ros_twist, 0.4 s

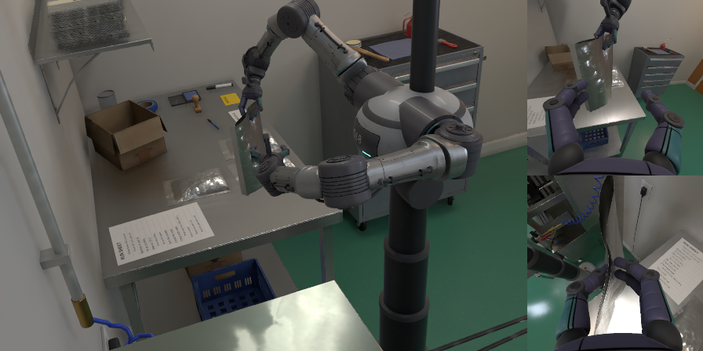R 275 -373 1273, 41 62 -67, 83 -56 0, 0, tips 0 -8 95, 8 4 96, -8 4 96. L 289 -159 1280, -25 -96 -13, -97 25 0, 56, tips 0 34 96, 8 -33 97, -8 -33 97. Camera 605 946 1900, -22 -83 -52, -94 31 -10

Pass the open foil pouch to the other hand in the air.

right_twist: {linear: {x: -0.059, y: 0.040, z: 0.016}, angular: {x: 0.00, y: -0.02, z: 0.60}}
right_gripper: {position: 0.000}
right_thumb: {thumb_x: 0.000, thumb_y: 0.000, thumb_z: 0.000}
right_index: {index_x: 0.000, index_y: 0.000, index_z: 0.000}
right_middle: {middle_x: 0.000, middle_y: 0.000, middle_z: 0.000}
left_twist: {linear: {x: -0.004, y: -0.029, z: 0.000}, angular: {x: -0.05, y: 0.00, z: -0.01}}
left_gripper: {position: 0.054}
left_thumb: {thumb_x: 0.000, thumb_y: 0.000, thumb_z: -0.002}
left_index: {index_x: 0.000, index_y: 0.003, index_z: -0.002}
left_middle: {middle_x: 0.000, middle_y: 0.003, middle_z: -0.002}
